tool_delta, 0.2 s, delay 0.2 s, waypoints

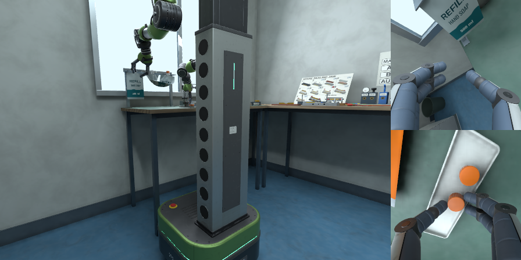R -53 18 1414, -1 100 0, -39 0 -92, 26, tips 0 -22 145, 12 21 147, -12 21 147. L -363 -182 1284, -56 66 49, 80 59 11, 32, tips 0 25 146, 12 -24 147, -12 -24 147. Base. Camera 864, 0 15 99, 100 1 0

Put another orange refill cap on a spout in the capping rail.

R500500501500500500477t500514495i500489497m500488497 L500500500500501500499i500500499m500500500 B500500500
